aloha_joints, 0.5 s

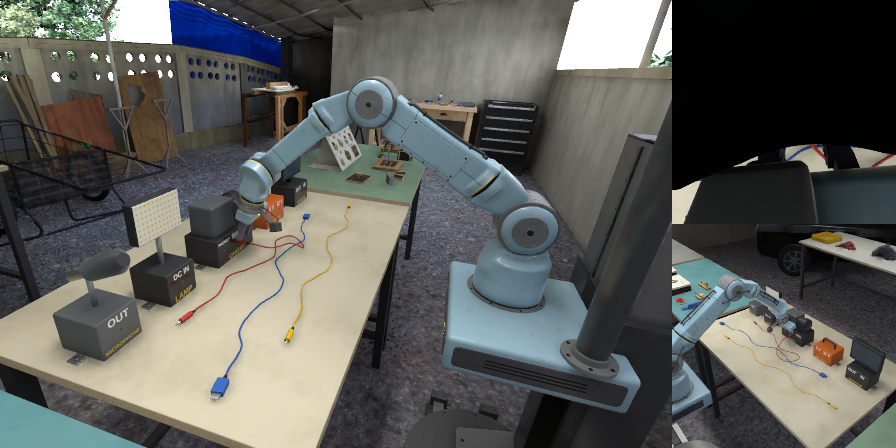R joints -2 52 -1 79 -8 34 -10, 737 19 72, 33 0 -94, 4 -100 1, 25. Torso joints 531. Base. Camera 242 806 508, 26 -88 -40, -95 -30 5
[-0.040, 0.916, -0.017, 1.380, -0.140, 0.587, -0.170, 0.34, 0.531, 0.000, 0.000, 0.000]

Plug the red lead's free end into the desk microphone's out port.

[-0.014, 0.887, 0.147, 1.418, -0.204, 0.605, -0.412, 0.34, 0.531, 0.000, 0.000, 0.000]
